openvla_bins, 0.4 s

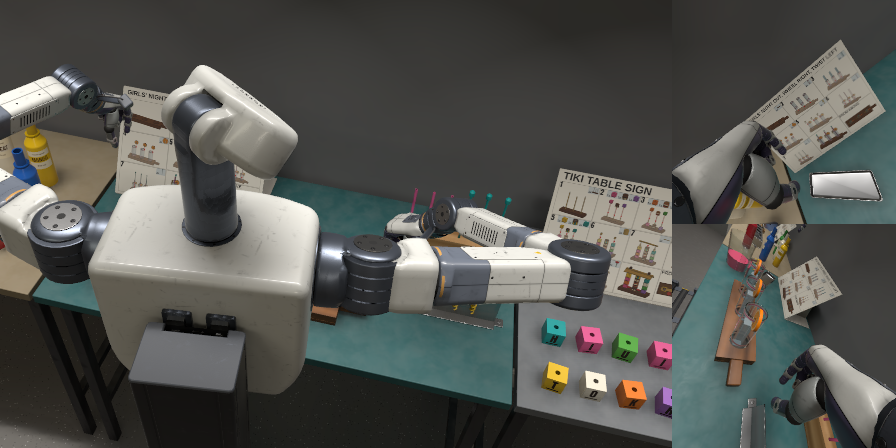R 140 73 1479, -7 70 71, -75 -51 42, 11, tips 15 29 125, 15 65 126, 6 44 74, -10 40 66, -22 39 60. L -507 -210 1523, -7 70 71, -24 68 -69, 27, tips 15 -18 124, 15 -76 126, 7 -44 74, -10 -40 66, -21 -39 59. Base. Camera 1281, 7 -70 -71

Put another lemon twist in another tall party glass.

199 153 139 131 96 96 27 128 128 128 128 128 128 128 128 128 128 128 128 128 128 128 128 128 128 128 128 128 71 128 128 128 128 128 128 128 128 128 128 128 128 128 128 128 128 128 128
